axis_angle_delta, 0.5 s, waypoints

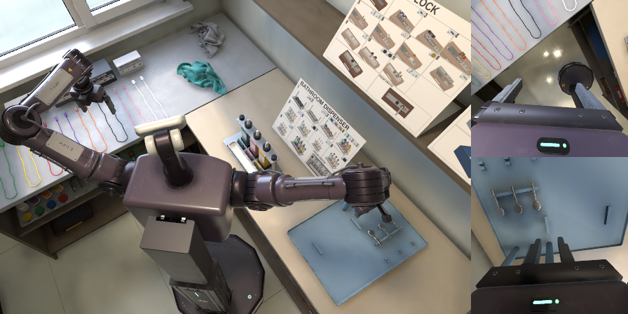R 189 -615 917, 0 1 -100, -56 83 1, 33. L 399 442 1180, 0 0 -100, 0 -100 0, 110. Base. Camera -359 -270 2190, 50 12 -86, 13 -99 -6

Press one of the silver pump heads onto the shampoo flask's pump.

right position: -4.0 -6.3 -6.5; rotation: -0.16 -0.06 0.98 3.4
left position: 0.0 -0.1 0.0
base: 0.0 0.0 0.0
